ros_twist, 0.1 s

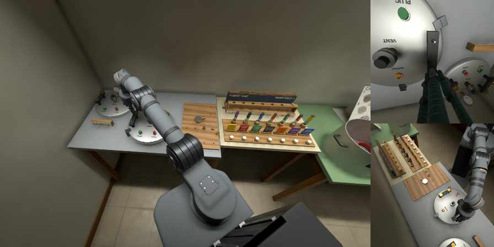R 779 119 110, 17 3 -98, -21 98 0, 27. Base. Head -28 51. Camera 7 133 833, 55 -30 -78, -47 -88 0

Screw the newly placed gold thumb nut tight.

twist: {linear: {x: 0.000, y: 0.000, z: 0.000}, angular: {x: 0.00, y: 0.00, z: 0.00}}
gripper: {position: 0.035}
cmd_vel: {linear: {x: 0.000, y: 0.000}, angular: {z: 0.00}}
head: {pan: 0.00, tilt: 0.00}
